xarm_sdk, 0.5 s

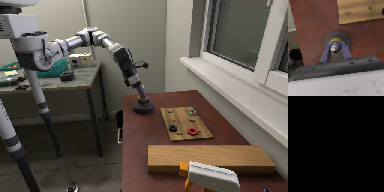R 695 -19 91, 41 2 -91, 5 -100 0, 32. Base. Camera 616 -787 450, 10 90 -43, 99 -13 -3
arm.set_servo_cartesian([695.2, -18.8, 90.8, -179.8, -24.4, 2.9])
arm.set_gripper_position(251)
base.move(0.0, 0.0, 0.0)

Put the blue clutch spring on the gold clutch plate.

arm.set_servo_cartesian([695.1, -18.6, 89.6, -179.8, -24.3, 2.9])
arm.set_gripper_position(375)
